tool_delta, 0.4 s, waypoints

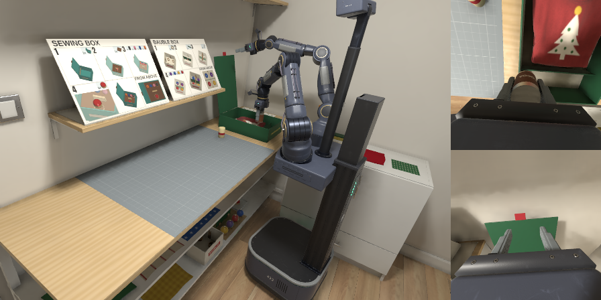R 113 170 1834, -79 34 50, 54 0 84, 59. L 270 537 1585, 0 100 0, 54 0 84, 47. Base. Camera 684, 4 45 89, 100 -9 0

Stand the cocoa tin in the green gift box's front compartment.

R506490507500500500500 L458649517500500500490
